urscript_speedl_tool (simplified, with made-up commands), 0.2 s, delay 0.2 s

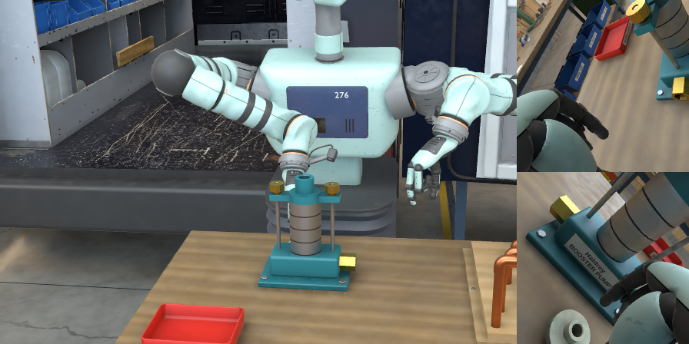R 57 617 1461, 0 100 0, -19 0 -98, 35, tips 12 7 104, 12 72 106, 5 36 62. L 280 503 1299, 0 100 0, 78 0 63, 25, tips 13 -13 105, 13 -65 105, 6 -37 62. Base. Camera 673, -1 32 95, 100 4 0

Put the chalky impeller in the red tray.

right: speedl(in_tool([0.002, 0.001, 0.072, 0.01, -0.01, 0.00]), a=5)
right: rq_move(140)
right: set_thumb([0.000, 0.000, 0.000])
right: set_index([0.000, 0.000, 0.000])
right: set_middle([0.000, 0.000, 0.000])
left: speedl(in_tool([0.000, 0.000, 0.000, 0.00, 0.00, 0.00]), a=5)
left: rq_move(175)
left: set_thumb([0.000, 0.000, 0.000])
left: set_index([0.000, 0.000, 0.000])
left: set_middle([0.000, 0.000, 0.000])
set_base([0.000, 0.000, 0.00])
